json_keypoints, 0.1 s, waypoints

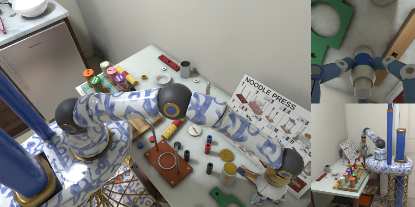R 408 -516 63, -1 -1 -100, 100 -8 -1, 34, tips 0 -25 147, 22 12 147, -22 13 147. Base. Camera 41 -524 878, 34 54 -77, 77 -63 -10
{"arm": {"points": [409.0, -514.7, 183.3, 381.4, -514.3, 63.5, 435.0, -518.5, 63.2], "thumb": [0.0, -24.5, 146.9], "index": [21.6, 12.4, 147.1], "middle": [-21.7, 12.8, 146.9]}, "base": [0.0, 0.0, 0.000]}

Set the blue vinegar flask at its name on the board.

{"arm": {"points": [409.4, -514.2, 183.3, 391.6, -514.5, 63.4, 425.8, -517.3, 63.3], "thumb": [0.0, -14.2, 142.6], "index": [8.4, 5.1, 140.7], "middle": [-9.0, 5.8, 140.5]}, "base": [0.0, -0.4, 0.000]}
